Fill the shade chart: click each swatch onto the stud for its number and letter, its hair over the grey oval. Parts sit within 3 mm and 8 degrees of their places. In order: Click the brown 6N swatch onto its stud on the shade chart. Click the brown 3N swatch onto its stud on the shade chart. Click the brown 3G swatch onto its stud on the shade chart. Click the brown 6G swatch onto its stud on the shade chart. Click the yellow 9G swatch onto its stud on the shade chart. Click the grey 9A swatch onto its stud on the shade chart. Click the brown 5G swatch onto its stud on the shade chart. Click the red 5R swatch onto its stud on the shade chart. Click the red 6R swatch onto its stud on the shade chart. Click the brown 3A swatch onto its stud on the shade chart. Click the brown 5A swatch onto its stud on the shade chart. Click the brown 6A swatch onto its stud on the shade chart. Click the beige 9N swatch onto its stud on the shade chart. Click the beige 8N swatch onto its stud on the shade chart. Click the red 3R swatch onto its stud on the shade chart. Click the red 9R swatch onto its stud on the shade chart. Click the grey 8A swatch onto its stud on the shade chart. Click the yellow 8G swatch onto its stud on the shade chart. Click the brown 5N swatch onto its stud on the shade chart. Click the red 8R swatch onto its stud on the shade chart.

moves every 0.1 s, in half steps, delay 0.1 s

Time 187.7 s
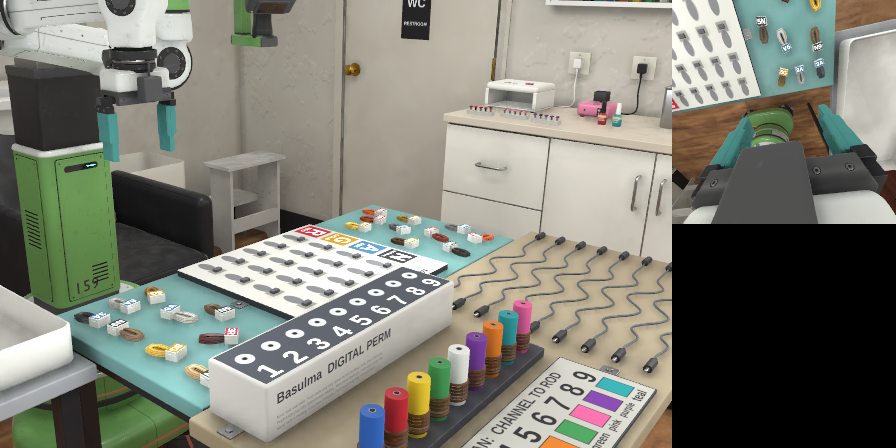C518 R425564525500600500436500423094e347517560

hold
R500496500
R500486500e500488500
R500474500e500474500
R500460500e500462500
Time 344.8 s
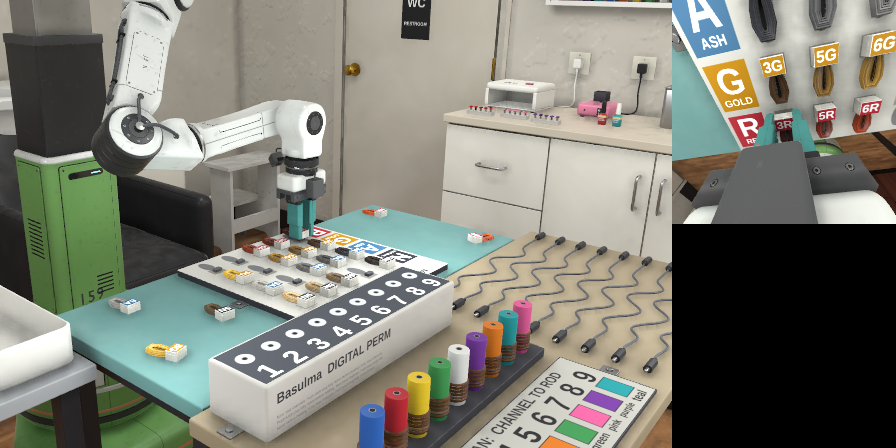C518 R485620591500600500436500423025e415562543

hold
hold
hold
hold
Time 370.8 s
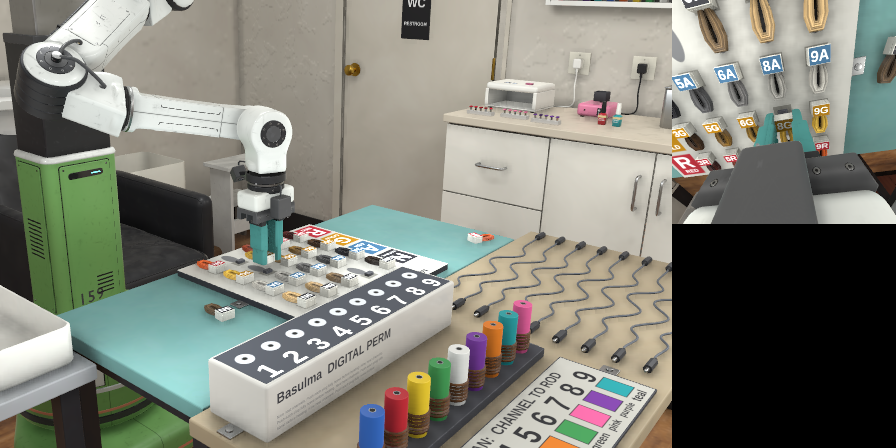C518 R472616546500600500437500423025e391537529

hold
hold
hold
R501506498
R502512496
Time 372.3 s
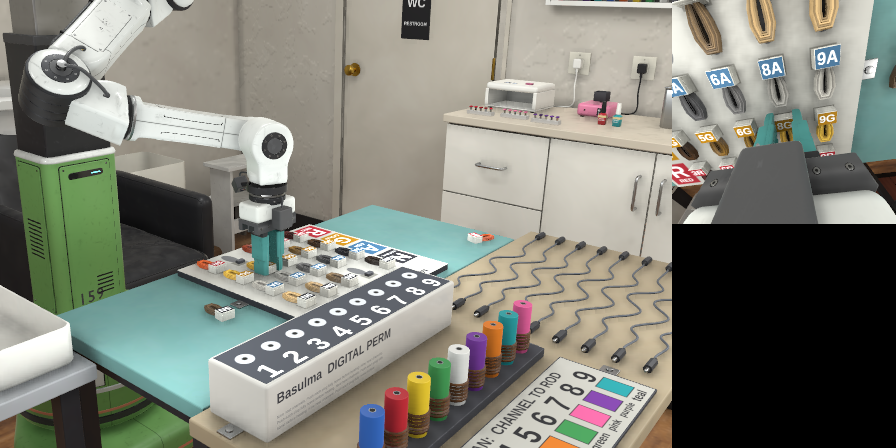C518 R473621546500600500437500423025e392539530

R500528500
hold
R500524500
R500512500e498502499
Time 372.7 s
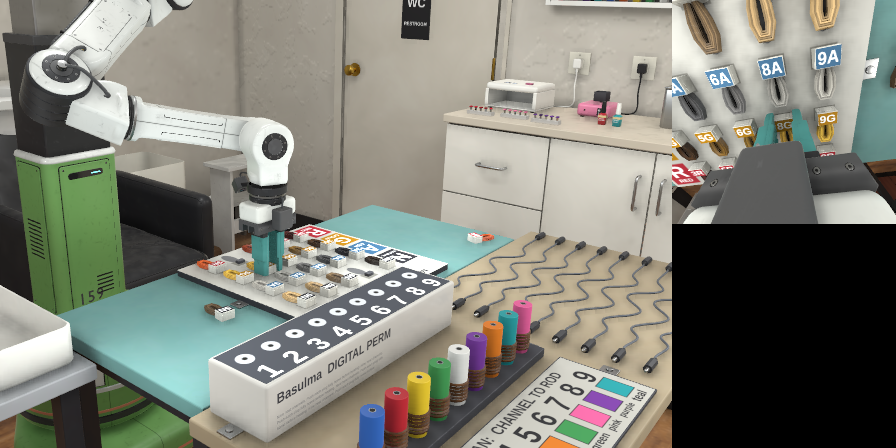C518 R473622546500600500437500423025e392539530

R500500500e497496497
R500498500e498498499
Re497498501
hold
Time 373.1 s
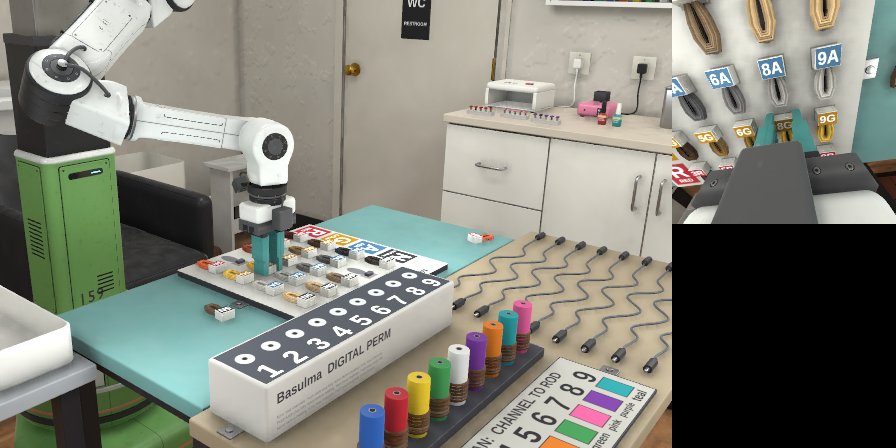C518 R473622546500600500437500423025e392539530

hold
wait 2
R500498500501500498512
hold
hold
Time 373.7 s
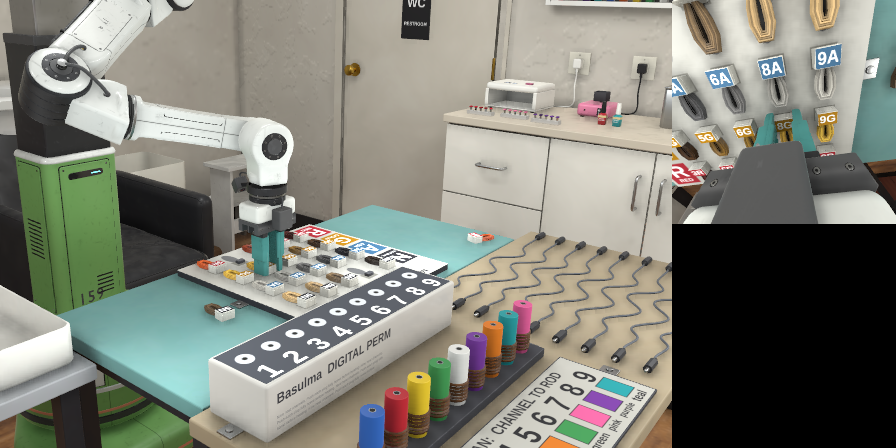C518 R473622546500600500437500423025e392539530

hold
hold
hold
hold
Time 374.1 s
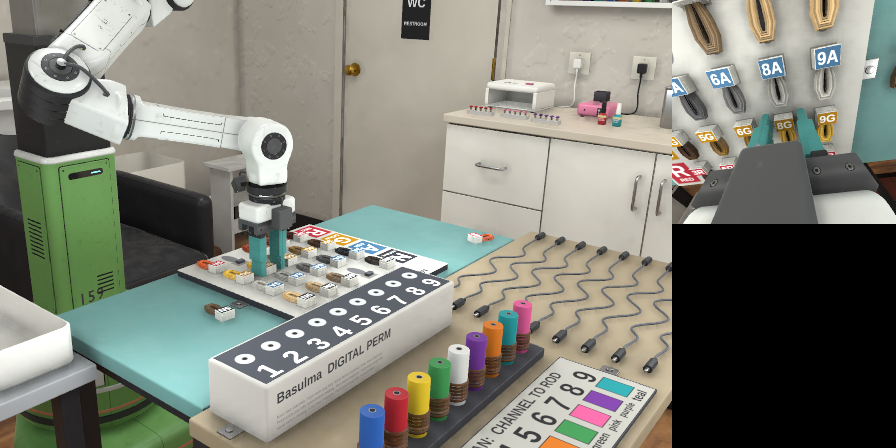C518 R473621546500600500437500423037e392539530

hold
R500482500500500500514
R498466495
R492456477500502500500
R486458457500504500500
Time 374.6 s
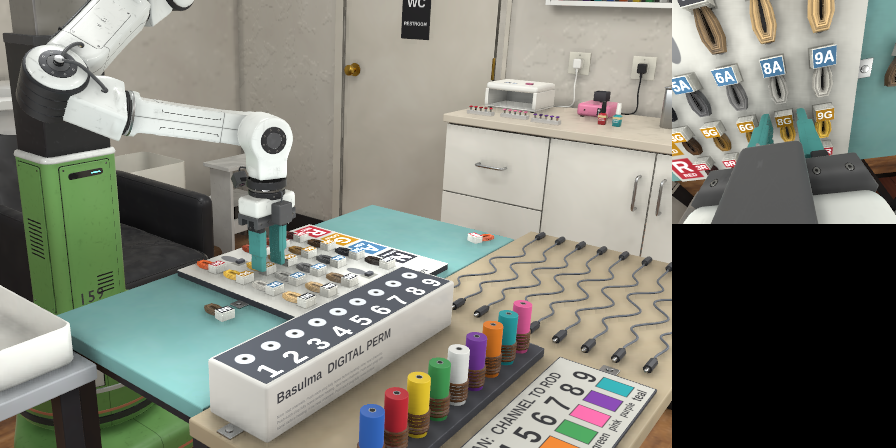C518 R473618546500600500437501423037e391537529

R476466433499506502500
R471474414499508502500
R469486404500508500500e471462496
R467500403500508500500e475470498
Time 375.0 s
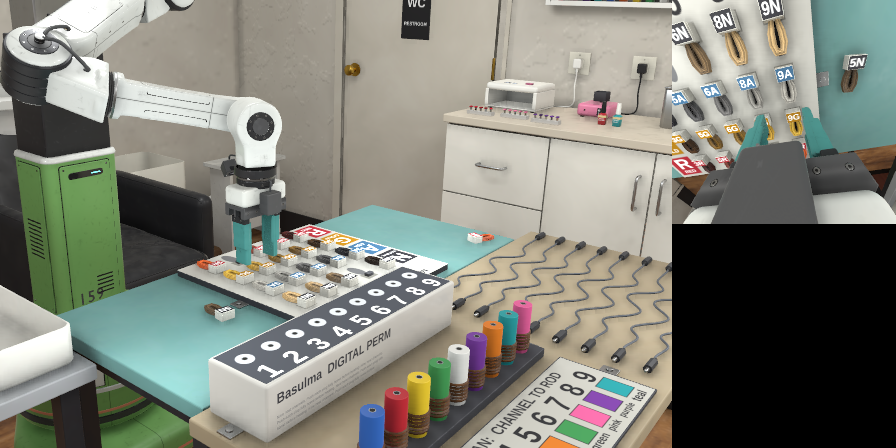C518 R468611533500600500433500425051e386529528

R466514405500510500500e482484501
R469524409500510500500e490496502
R476532424e499504502
R481536446498504499500e504510502
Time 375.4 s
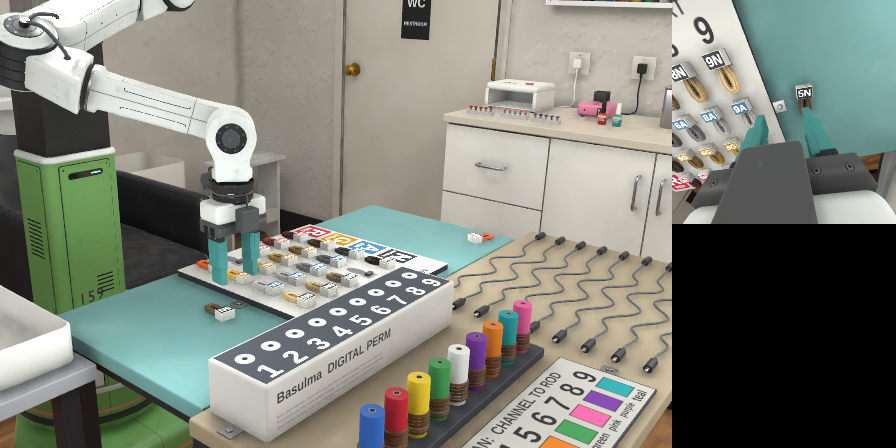C518 R462613513500600501429500430051e382525528

R490528472e506512502
R496520490
hold
hold
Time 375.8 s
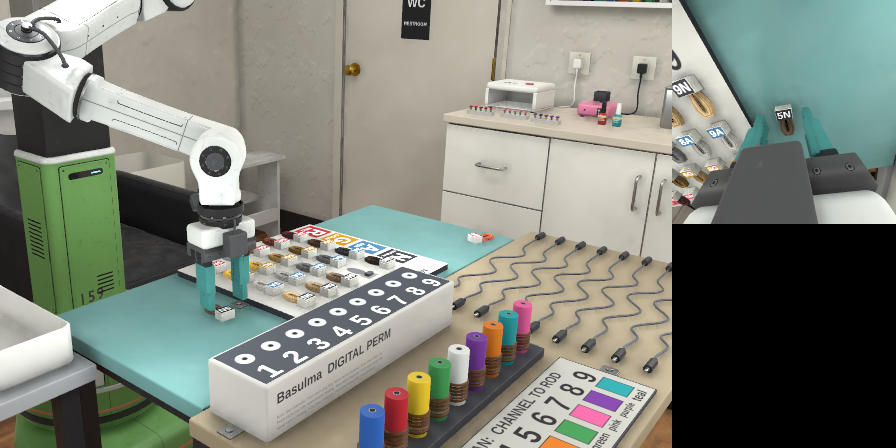C518 R459619506500600500427500431051e383527528

hold
R500516500500500500460
R500530500500498500460
R502526501500498500460
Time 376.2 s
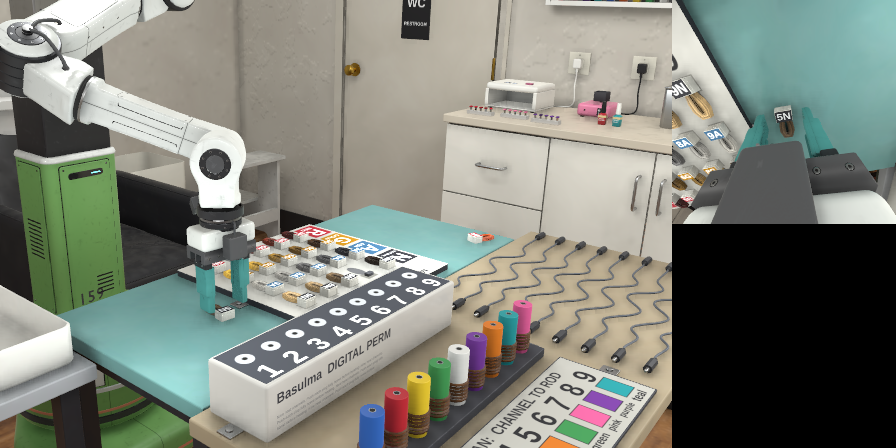C518 R459620506500600500427500431051e383528529

R500512500500500500500
R499506502
R499502502500500500460
R500500500500500500466
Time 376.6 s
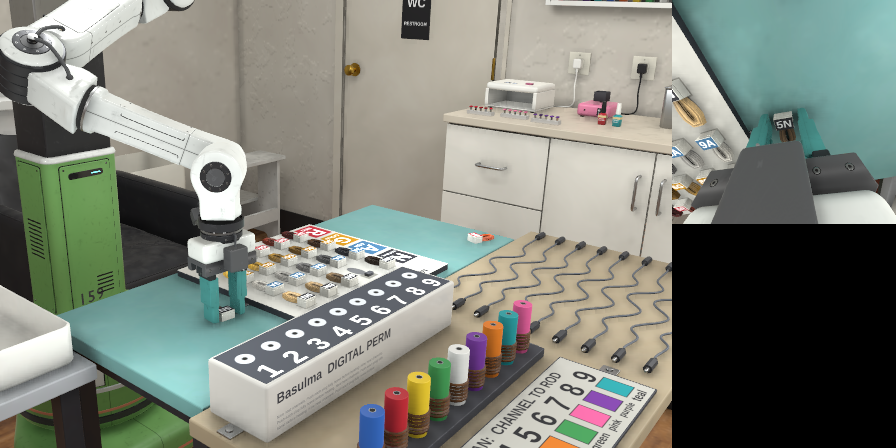C518 R459624506500600500428500431035e384531529

hold
hold
hold
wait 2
R499476502
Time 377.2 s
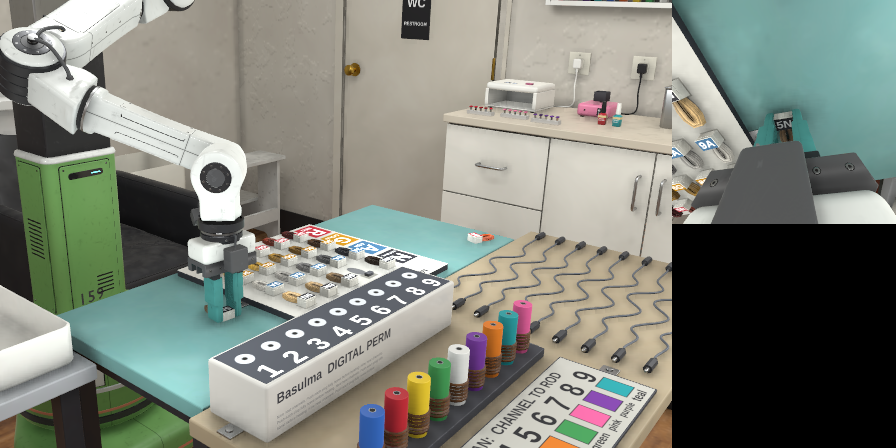C518 R459624506500600500428500431025e384531529

R503454503
R521442513
R543444527500498500500e520476483
R567454546500496500500e545480476
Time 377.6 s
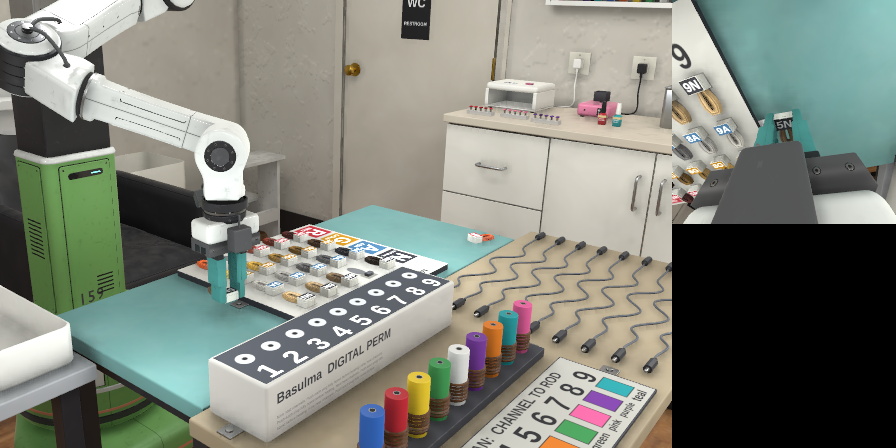C518 R462615508500600500428500431025e383527528

R584464558500494500500e562494476
R593478563502494501500e576508480
R593488561502494501500e581516484
R592494561500496500500e585518488
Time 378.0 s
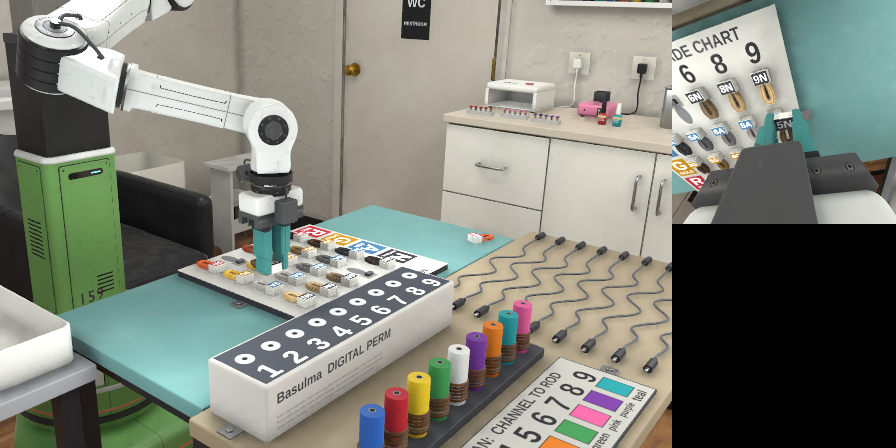C518 R479609519500600500431500428025e395526524

R593498563500496500500e587518494
R593504563500494500500e591522500
R593510561501494498500e594522505
R593516563499494497500e596522510
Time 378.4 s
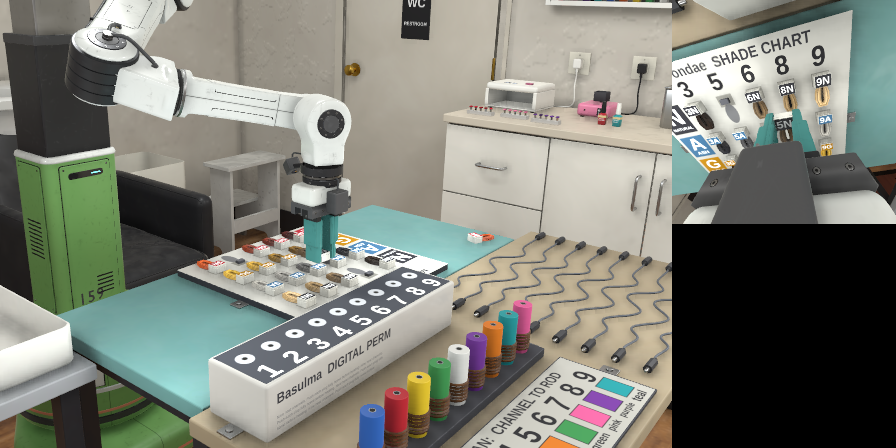C518 R499609532499600500433500425025e414530522

R588522559498494499500
R572530550500496500500
R552532535
R529528519
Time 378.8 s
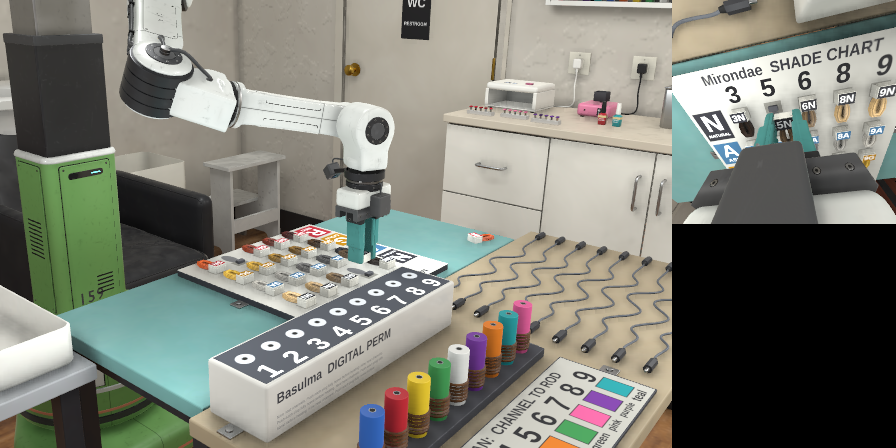C518 R516614544500600500436500423025e433535525

R510520507
R500510500500498500500
hold
hold
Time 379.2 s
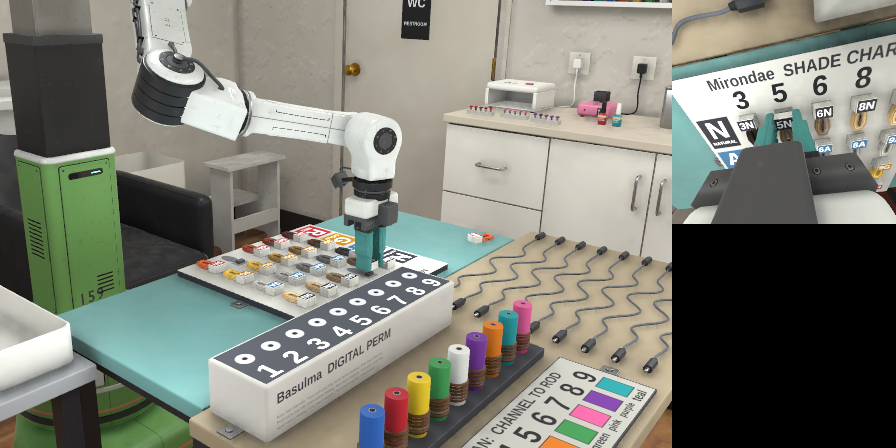C518 R518618545500600500436500423025e437538528

hold
R499506502
R499514502
R499514502
R498508499
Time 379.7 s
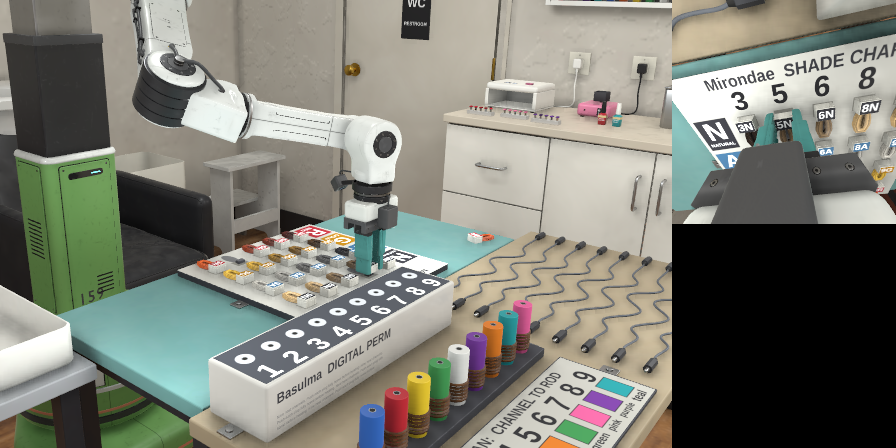C518 R518620546500600500437500423025e437539528

R498504499
R500502500
hold
hold
R500508500
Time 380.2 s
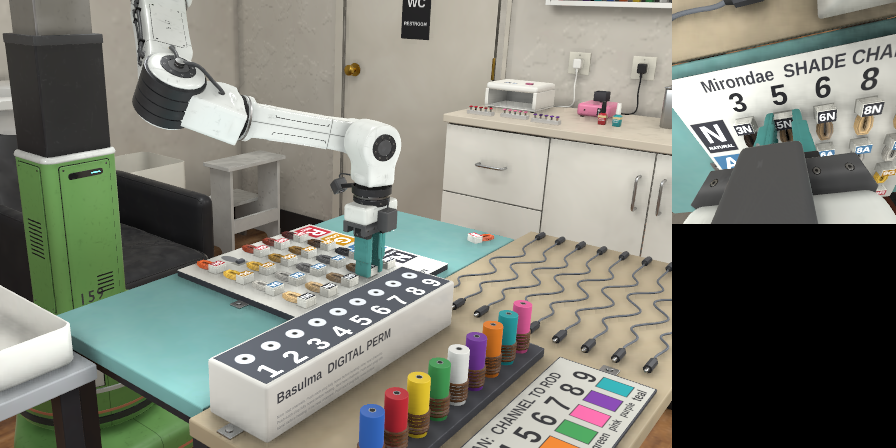C518 R518621545500600500437500423025e437539528

R500516500e499502502
R499522502e503504503
R499528502
hold
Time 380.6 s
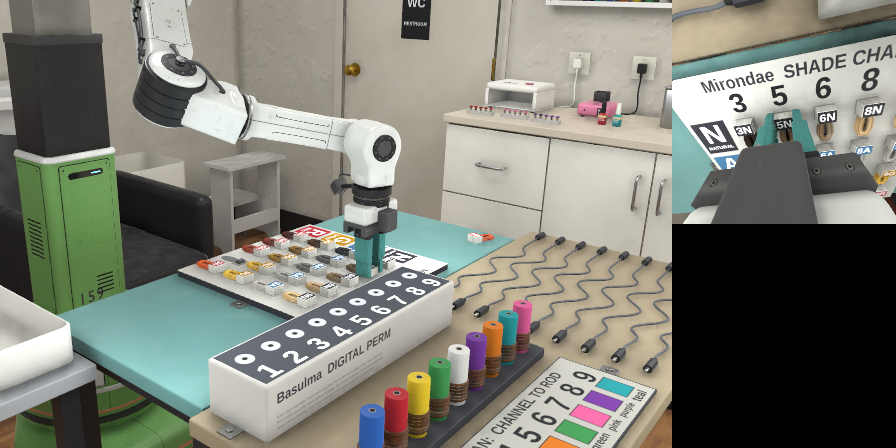C518 R518621545500600500437500423025e437539528

R497526501
R500512500
R500500500
R500498500
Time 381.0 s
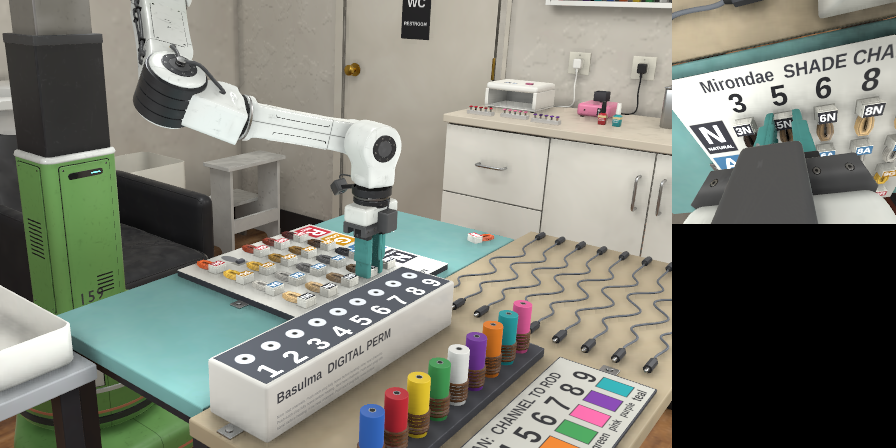C518 R518621545500600500437500423025e437539528

hold
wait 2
R500498500498500499512
hold
hold
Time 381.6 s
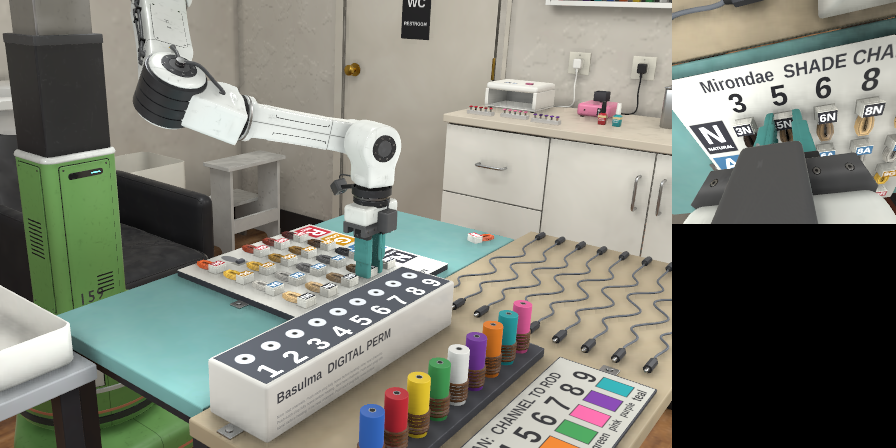C518 R518621545500600500437500423025e437539528

hold
hold
hold
hold
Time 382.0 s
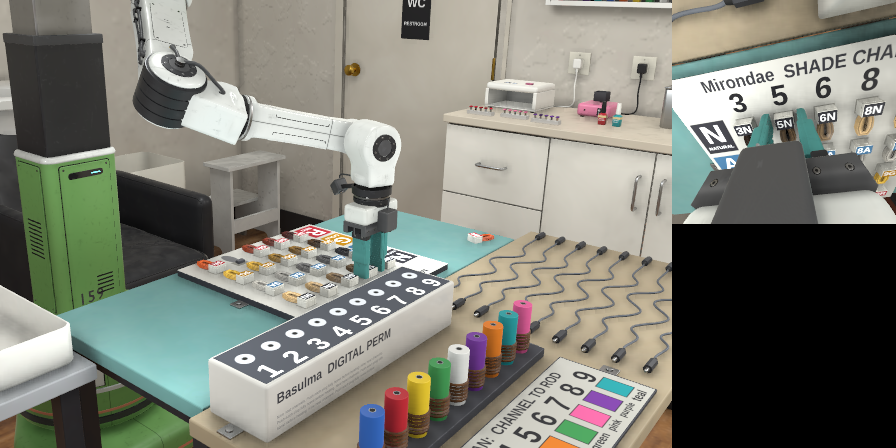C518 R518621545500600500437500423037e437539528

hold
R499480502500500500514
R503462503
R517452516500494500500
R537456535502484501500e540472498
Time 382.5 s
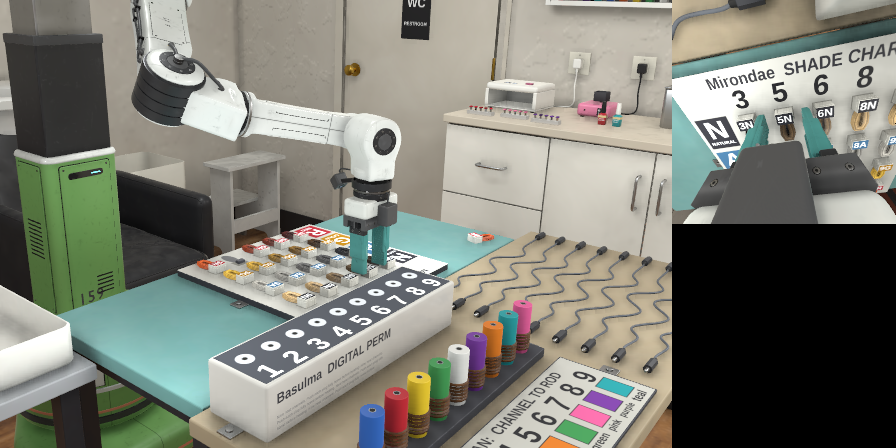C518 R518617546500600499437500423051e437537527

R556462557502468501500e567472507
R571470569500458500500e585476519
R578482577500452500500e593482531
R581488576500450500500e594486540
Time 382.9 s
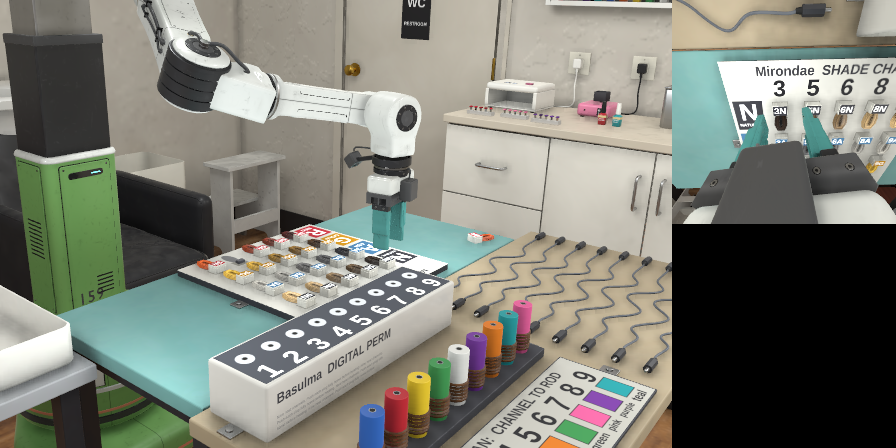C518 R527610554500600500450500413051e449532529

R578494577500450500500e592486545
R578498577501450498500e589484551
R579500575501450498500
R579500575500450500500
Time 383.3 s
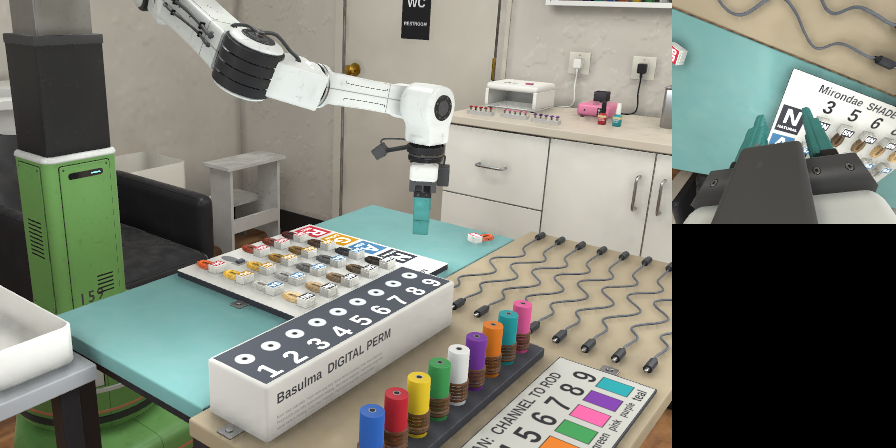C518 R546608572500600500488500401051e469529538

R578504577500450500500
R578510577499450497500e578494583
R576520576499450497500e576494593
R575528573500454500500
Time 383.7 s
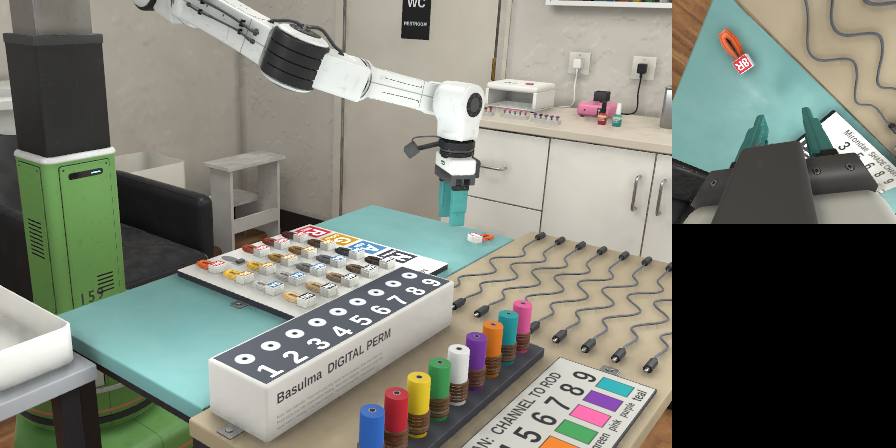C518 R562609588500600500525500403051e486528554

R562536559500464500500
R545540543501476498500
R524532521499488497500
R509520508
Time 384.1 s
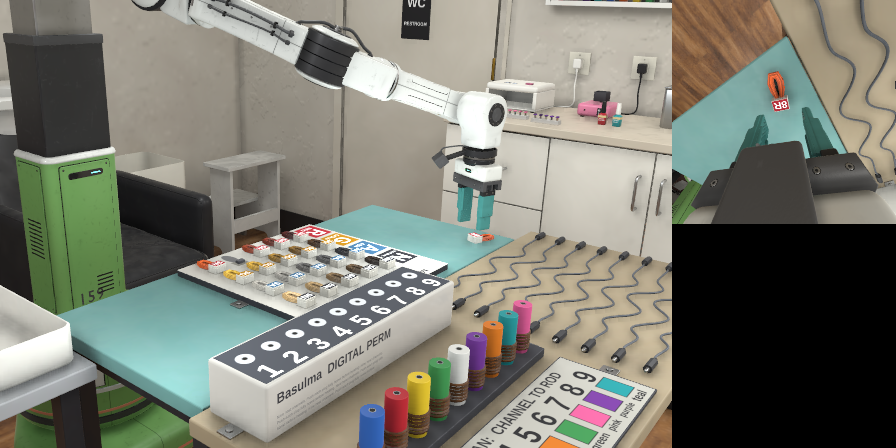C518 R574615600499600500548500412051e498530575

R500510500
R500504500500500500500
hold
hold
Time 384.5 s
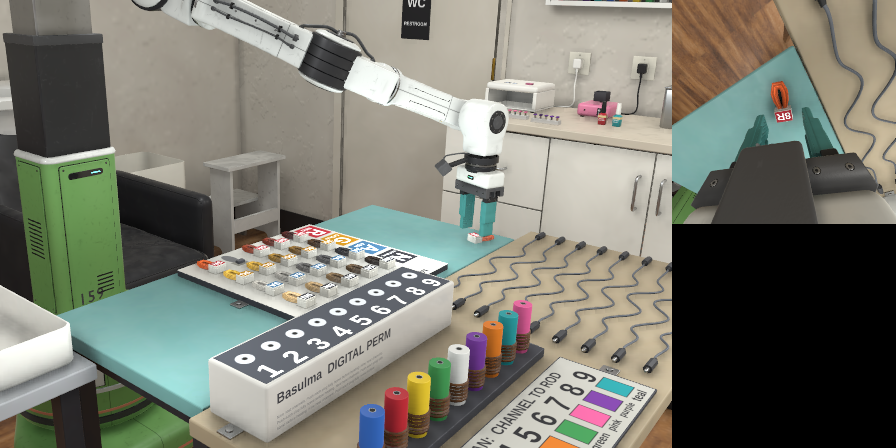C518 R577619602500600500551500414051e499531579

hold
hold
R500514500500502500460
R501528503500504500460
R500528504500502500460
